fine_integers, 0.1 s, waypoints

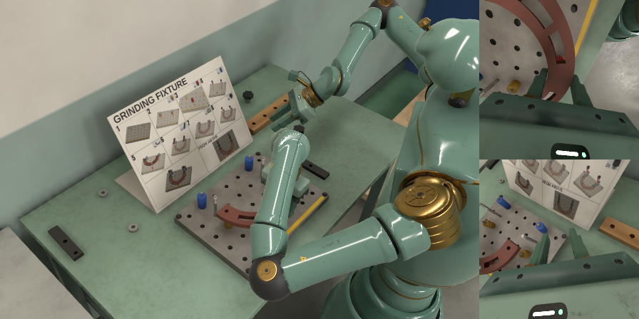R 500 -94 155, 64 35 -69, 48 -88 0, 37. L 374 157 103, -2 0 -100, -97 23 2, 43. Base. Camera 192 858 960, 29 -66 -70, -90 -43 3
49980,-9353,15474,-26372,-6697,-11304,3708,37417,15745,10303,19361,-24542,-233,4329,0,0,0

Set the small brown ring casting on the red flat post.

49905,-9342,15513,-26225,-6844,-11290,3707,37098,14816,10233,18906,-25049,-5,3321,20,18,-5
